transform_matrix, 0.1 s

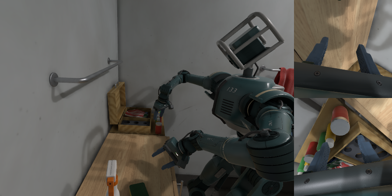R 405 -289 120, 17 -21 -96, 69 73 -4, 57. L 432 152 101, 66 -30 -69, 63 -29 72, 58. Base. Camera 513 781 585, -2 -95 -30, -100 1 3
right matrix: -0.708 0.687 0.165 0.405 0.656 0.726 -0.207 -0.289 -0.262 -0.038 -0.964 0.120; gripper: 0.057
left matrix: 0.414 0.627 0.659 0.432 0.910 -0.289 -0.297 0.152 0.004 0.723 -0.691 0.101; gripper: 0.058
base: 0.000 0.000 0.000

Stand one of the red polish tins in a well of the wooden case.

right matrix: -0.693 0.699 0.176 0.397 0.674 0.715 -0.185 -0.287 -0.255 -0.009 -0.967 0.102; gripper: 0.059
left matrix: 0.414 0.627 0.659 0.432 0.910 -0.289 -0.297 0.152 0.005 0.723 -0.691 0.101
